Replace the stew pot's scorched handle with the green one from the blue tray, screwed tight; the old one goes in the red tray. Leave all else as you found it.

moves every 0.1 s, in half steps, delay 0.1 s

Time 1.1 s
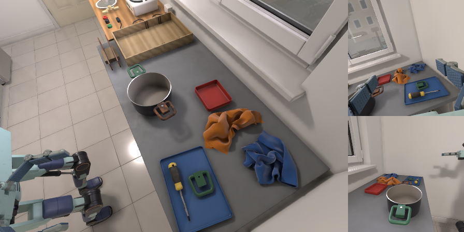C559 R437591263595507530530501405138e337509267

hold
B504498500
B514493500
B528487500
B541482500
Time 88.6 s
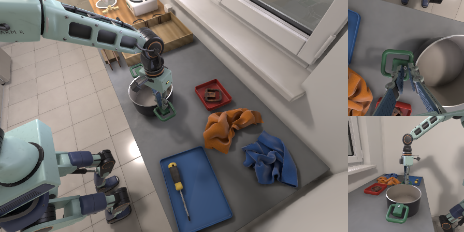C559 R478642351500600500408500539014e417527307

R500500500500390500500
R500498500500390500500
R502500500502390500500
R500500500502390500500
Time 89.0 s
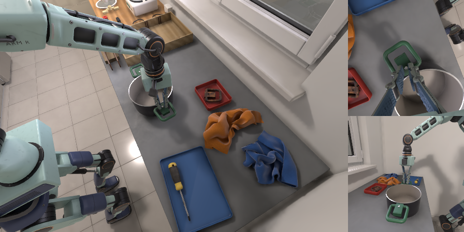C559 R478642352500600500410500457014e420529302

R500500500500392500500
R500500500500390500500
R500500500500388500500
R502500500502390500500
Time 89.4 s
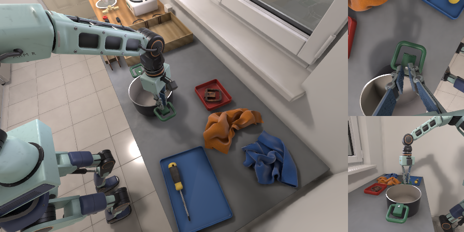C559 R478642351500600500471500404014e424531296

R502500500502392500500e522518466
R502500500502390500500
R500500500500392500486
R500500502500420500500
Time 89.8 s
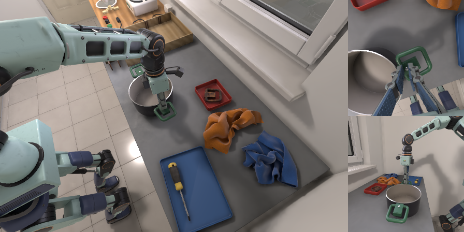C559 R478642351500600500551500414014e428535290

R500500500500462500500e512514482
R498502502502488500500
hold
R500500500500500500500
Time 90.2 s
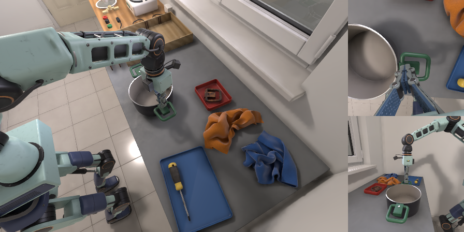C559 R478642351500600500573500432000e430537287

R500500502
R500500502500502500500
R500502500500528500500
R500502500500566500500
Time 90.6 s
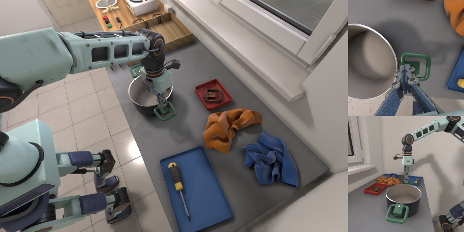C559 R478642352500600500571500429000e429536288

R498504500500586500500
R498504500500590500500
R498504500500592502500
R498502502498594502500
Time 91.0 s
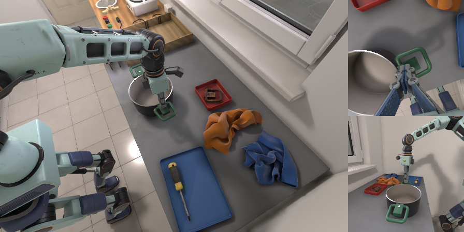C559 R478642351500600501515501401000e426533292

R496502501498594500500
R496502501500590500500
R498504502500592500500
R500502502500592500500
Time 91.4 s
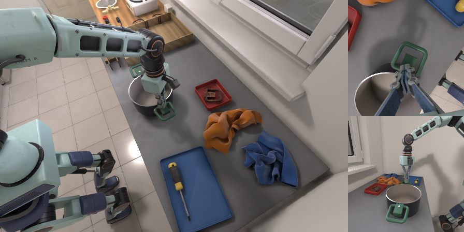C559 R478642351500600500448500415000e422530298

R500502502500592500500
R500502502498592502500
R500502500498592502500
R498502500500590500500
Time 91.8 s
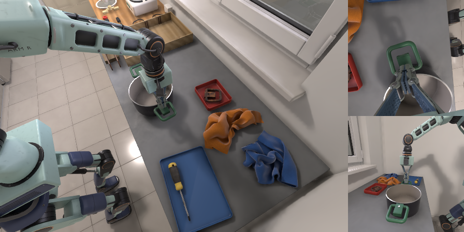C559 R478642352500600500405500469000e419528303

R498502498500592500500
R500502500498592500500
R500502500498590500500
R500504500500590500500
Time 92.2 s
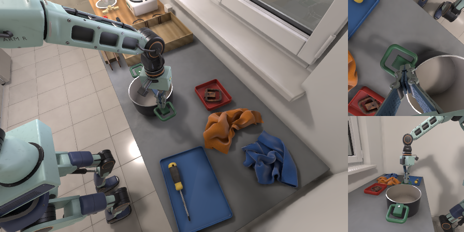C559 R478642352500600500407500537000e416527308

R500502498500590500500
R500502498498592500500
R498502500498592500500
R498502500498590500500
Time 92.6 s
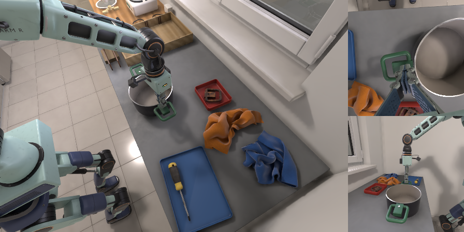C559 R478642352500600500452500588000e413526313

R500502500500590500500
R500502500500592500500
R500502500500592500500
R500502500498590500500
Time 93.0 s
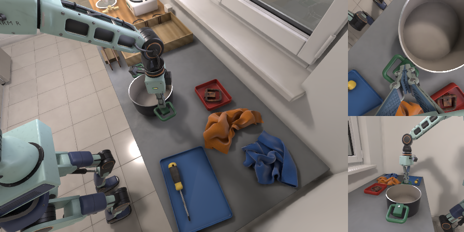C559 R478642351500600500520500598000e411526318

R500502500498592500500
R500502500498592500500
R498502500500590500500
R498504500500590500500
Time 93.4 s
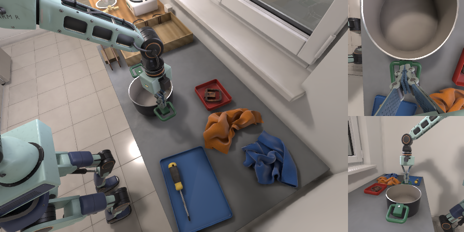C559 R478642352500600500578500562000e408527323

R500502498498592500500
R500504498498592500500
R500502500498592500500
R500502500500590500500
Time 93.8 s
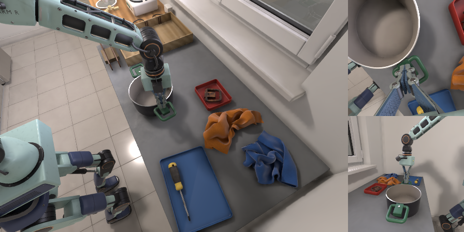C559 R478642351500600500600500498000e406528328

R500502500500590500500
R500502500498592500500
R500502500498588500500
R500502500498556500500
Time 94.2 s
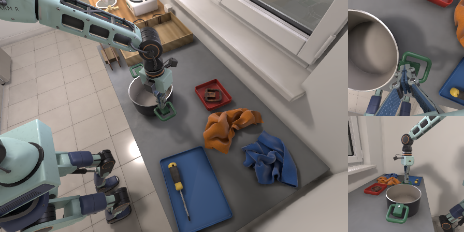C559 R478642352500600500576500435000e403530333

hold
R500502500500502500500
hold
R500502500500500500509
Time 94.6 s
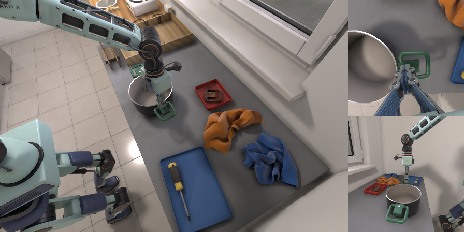C559 R478642352500600500564500423000e403530334

hold
hold
hold
R502504498500494500500
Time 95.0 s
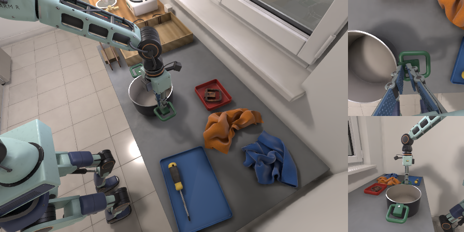C559 R478641352500600500563500423014e403530334

R500504498500458500500
R500504500500414500500
R500504502500392500500
R500502502502388500500
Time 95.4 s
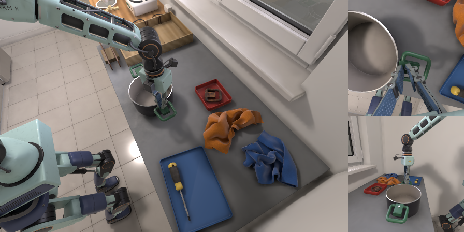C559 R478642351500600500593500464014e405529330

R502502502502386502500
R502504502502386502500
R500504502502388500500
R498502502502388500500
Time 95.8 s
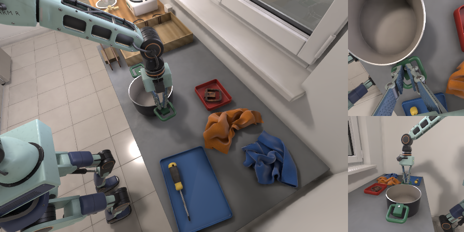C559 R478642351500600500589500546014e408527324

R500502502502386500500
R500504502502388500500
R500502502500388500500
R500502502500390502500
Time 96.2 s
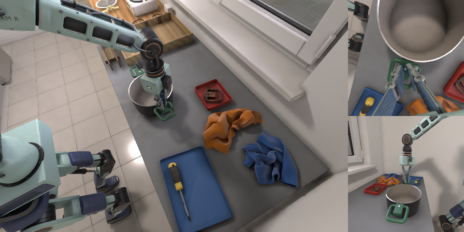C559 R478642351501600500525500597014e411526318

R500502502502390502500
R500502500502388500500
R500498498500390500500
R502498500500390500500
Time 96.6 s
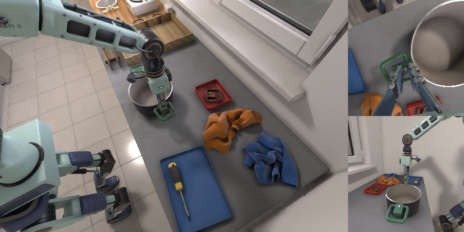C559 R478642351500600500445500583015e414526313

R502500500502388500500
R500500500502390500500
R500500500500390500500
R500500500500388500500
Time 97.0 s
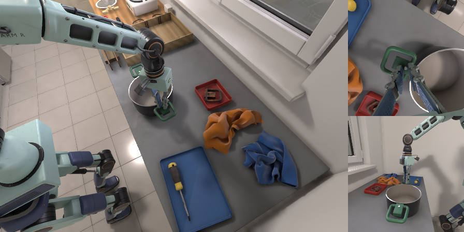C559 R478642351500600500401500514015e417527307

R500500500500390500500
R500500500500392500500
R500500502500390500500
R500502500502390500500
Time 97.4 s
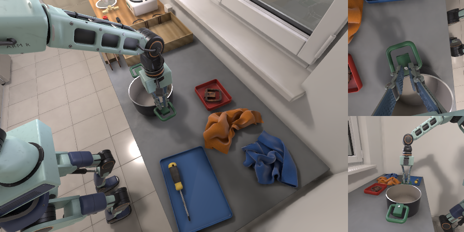C559 R478642352500600500423500436015e420529301

R500502500502390502500
R500502500500390500500
R502502502500390500500
R500502500500390500500e523518468
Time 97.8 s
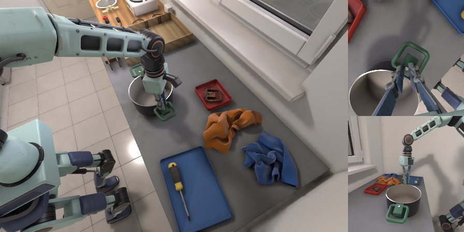C559 R478642352500600500496500400015e424532296

R500502500500390500500
R500502500502394500500
R500502500502432500500
R500502498500476500500
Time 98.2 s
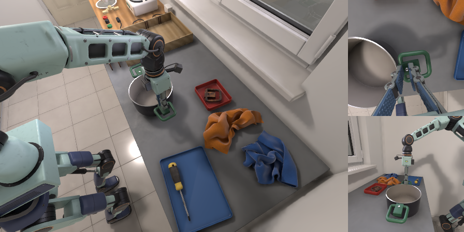C559 R478642351500600500562500422015e428535289

hold
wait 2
R498502498
R499504496500500500493
R498504498500500500493
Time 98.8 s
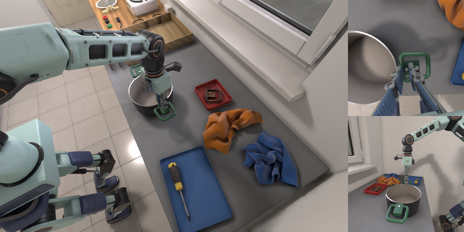C559 R478643351500600500563500423015e428535289

R500504498500500500485
hold
hold
R500504500
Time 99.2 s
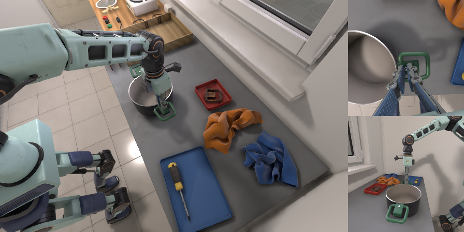C559 R478643351500600500564500423008e428535289

hold
hold
R500504500500518502500
R500504500500554502500
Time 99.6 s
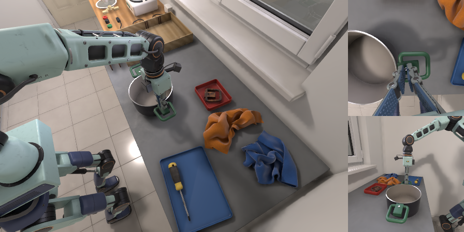C559 R478643351500600500559500420007e428535289

R500504500500582500500
R500504500498592500500
R500504500498592500500
R500504500500594500500
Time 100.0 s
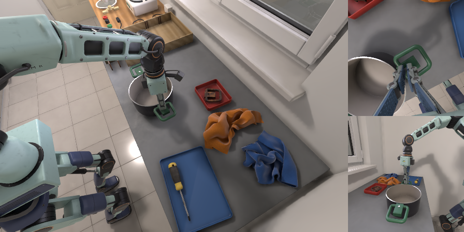C559 R478643351500600500499500400007e425532294

R500504500500594500500
R500504500498580500500
R500504500500556502500
R500504500500538500500
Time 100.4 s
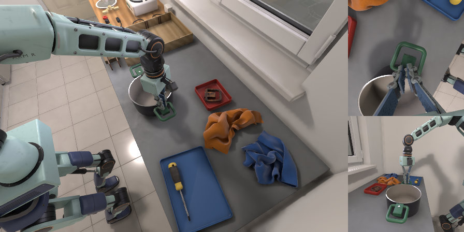C559 R478643351500600500446500416007e422530298

R500504500498532500500
R500504500498532500500
R500504500500532500500
R500504500500532500500
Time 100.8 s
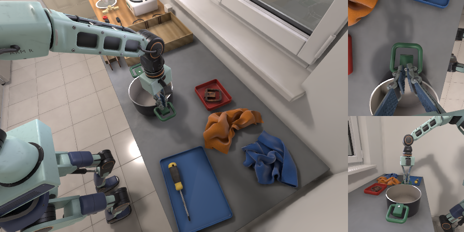C559 R478643351500600500427500431007e421529300

R500504500500550500500
R500504500500576500500
R500504500500588500500
R500504500500592502500
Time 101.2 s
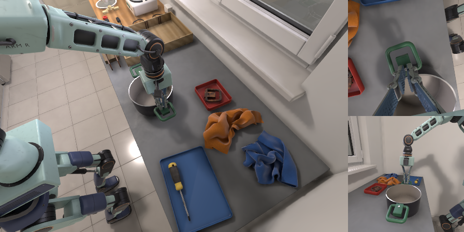C559 R478642351500600500403500474007e419528304

R500504500498594502500
R500504500498594500500
R500504500500592500500
R500504500500572500500
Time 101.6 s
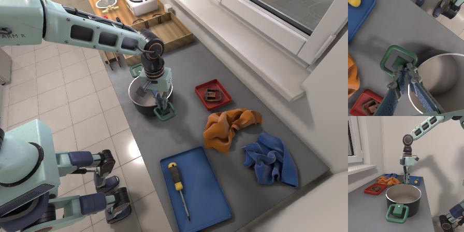C559 R478642351500600500409500542007e416527309

R500504500498550500500
R500504500498536500500
R500502498500532500500
R500504498500532500500
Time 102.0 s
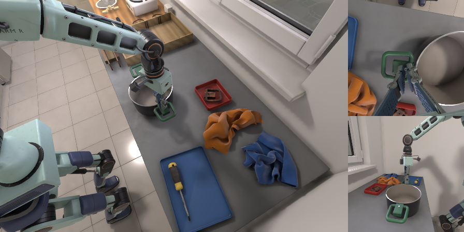C559 R478642351500600500427500568007e415526311

R500504498500532500500
R500504500500536500500
R500504498498558502500
R500504498498580502500
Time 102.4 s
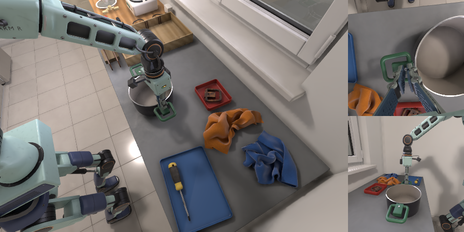C559 R478642351500600500451500587007e414526313

R500504498500590500500
R500504498498594500500
R500504498498594500500
R500504498498592500500
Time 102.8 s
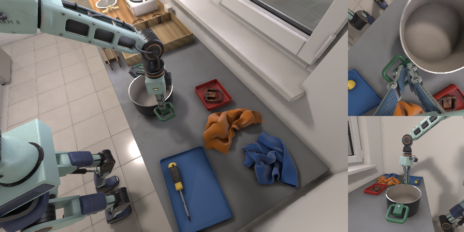C559 R478642351500600500518500598007e411526318

R498504498498592500500
R498504498498594500500
R498504498498592500500
R500504498498572500500
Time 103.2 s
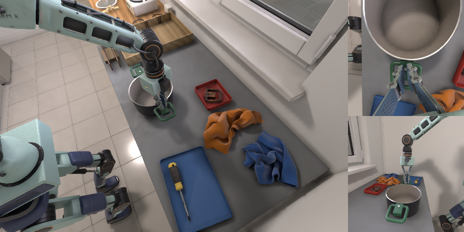C559 R478642351500600500576500565008e408527323

R500504498498550500500
R500504498500538500500
R500504498500534500500
R500504498500532500500
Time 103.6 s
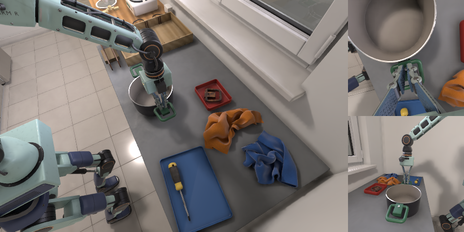C559 R478642351500600500592500538007e407527325

R500504498498532500500
R498504498498532500500
R498504498500532500500
R500504498500534502500
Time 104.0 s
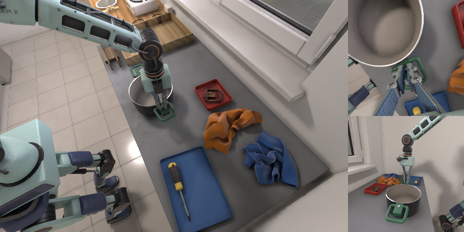C559 R478642351501600500599499516008e406527327

R500504500500534502500
R500504500498532500500
R500500500500496500500
hold
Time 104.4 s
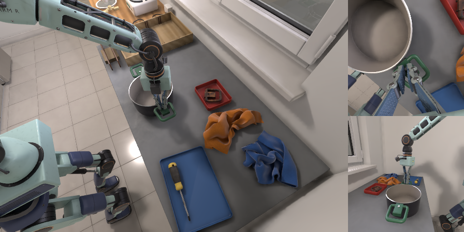C559 R478642351500600500600500503007e406528328

hold
hold
hold
R500500500500524500500
R500500500500548500500
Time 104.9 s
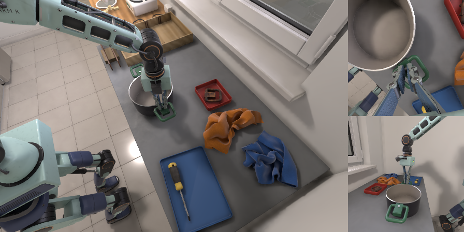C559 R478642351500600501600500499008e406528328

R500500500500556500500
R500500500498554500500
R500500500498540500500
R500500500500526500500
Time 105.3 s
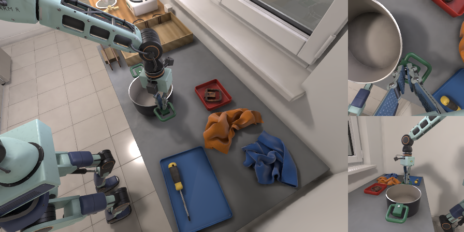C559 R478642351500600500593500462007e405529331

R500500500500520500500
R500500500500518500500
R500500500500492500500
hold
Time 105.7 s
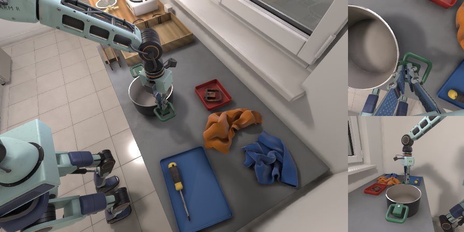C559 R478642351500600500590500456008e404529331

hold
hold
hold
R500500500500500500510
R500500500500500500508
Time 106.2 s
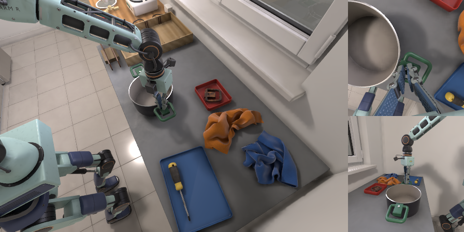C559 R478642351500600500591500459008e404529331

hold
hold
R500488498500496500532
R501466494498490500500
